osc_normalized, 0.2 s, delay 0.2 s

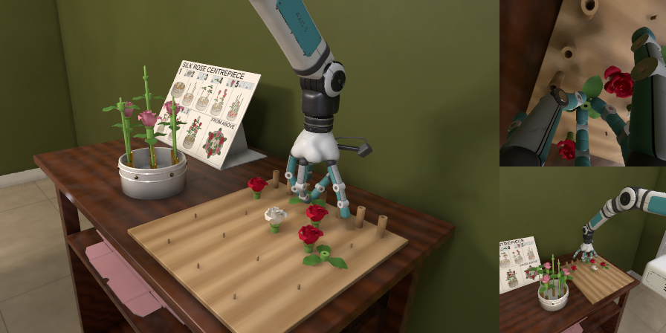R 735 -20 61, 1 -1 -100, -89 45 -1, 14, tips 0 -5 145, 94 -31 143, 12 15 146, -13 16 145, -93 -30 143. Base. Camera 135 -471 418, 63 69 -37, 75 -66 3

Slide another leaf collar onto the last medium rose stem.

[-0.113, 0.221, 0.234, -0.005, 0.003, -0.303, 1.00, 0.000, 0.000, 0.000, -0.008, -0.001, 0.001, 0.000, 0.000, 0.000, 0.000, 0.000, 0.000, 0.000, 0.000, 0.000, 0.000, 0.000, 0.000]
